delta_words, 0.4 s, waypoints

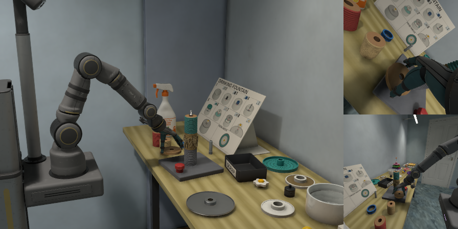R -14 654 1683, -2 100 -1, 89 2 45, 81, tips 5 6 106, 19 103 97, 3 96 104. Base. Camera 722, 0 28 96, 100 0 0

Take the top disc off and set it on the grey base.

R left 1 down 36 near 1 tipaway 0 close 14t500513500i500503498m500487502 B500500500
